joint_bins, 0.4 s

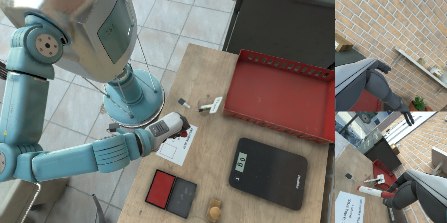R joints 31 74 -12 115 101 -48 -36, 508 -299 140, 36 19 -91, 51 78 36, 8, tips 15 30 124, 15 60 126, 6 45 63. L joints 79 21 -33 136 32 -89 125, 474 14 412, 35 -93 -15, -94 -34 -5, 96, tips 15 12 123, 21 -106 124, 4 -106 125. Torso joints 245. Camera 557 -419 679, -19 28 -94, 93 35 -9

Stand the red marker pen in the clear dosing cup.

143 133 126 157 117 125 110 0 128 128 128 128 128 128 128 128 128 128 128 128 128 128 128 128 255 128 128 128 128 128 128 128 128 128 128
